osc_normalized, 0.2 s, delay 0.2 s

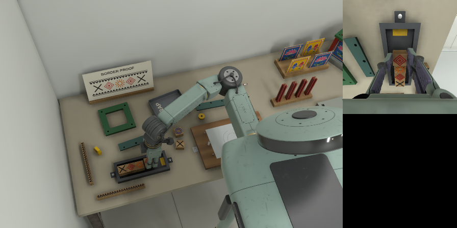R 421 361 52, -1 8 -100, -100 -7 0, 35. Base. Camera -251 450 1446, 53 -13 -84, -21 -98 2

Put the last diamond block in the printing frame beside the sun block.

[-0.001, 0.019, -0.013, 0.000, 0.000, 0.000, 0.99, 0.000, 0.000, 0.000]
